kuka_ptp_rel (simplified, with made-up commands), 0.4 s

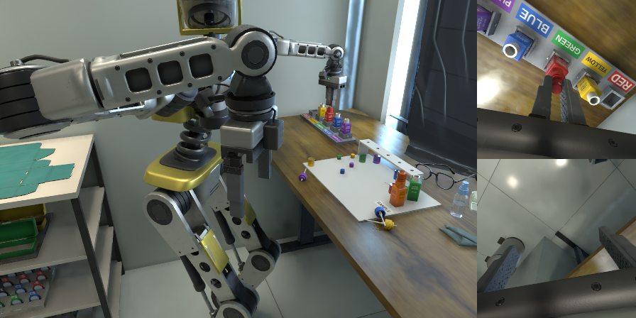R joints 33 102 -15 128 -71 98 -146, 281 -371 287, 0 0 -100, 0 100 0, 110. L joints 108 103 -115 73 -92 82 -152, 246 670 118, 0 0 -100, -84 55 0, 13. Torso joints 388. Base. Camera 451 -810 569, -36 82 -44, 92 38 -3

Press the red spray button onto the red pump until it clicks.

R: PTP_REL {A1 -0.80, A2 -0.82, A3 1.00, A4 0.25, A5 -0.45, A6 0.52, A7 0.76}
L: PTP_REL {A1 -1.90, A2 -0.91, A3 -2.54, A4 -1.91, A5 2.41, A6 -3.85, A7 -1.31}
L: GRIP(0.1)
SET_torso({t1 1.9})
